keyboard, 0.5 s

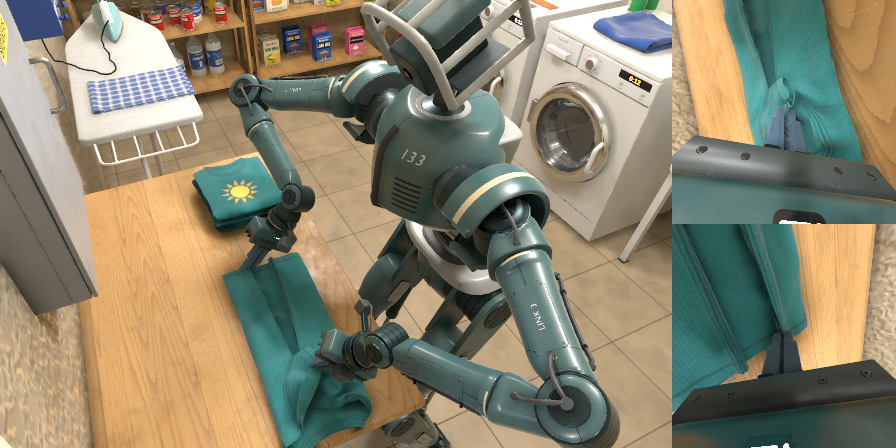R -209 896 834, -58 77 -26, -71 -64 -31, 2. L -34 879 555, -56 77 32, 78 61 -12, 3. Base. Camera 928, 0 68 74, 100 0 0

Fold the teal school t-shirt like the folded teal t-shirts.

R> d5 f1 w2 l1 x1 L> d5 f2 w2 x1
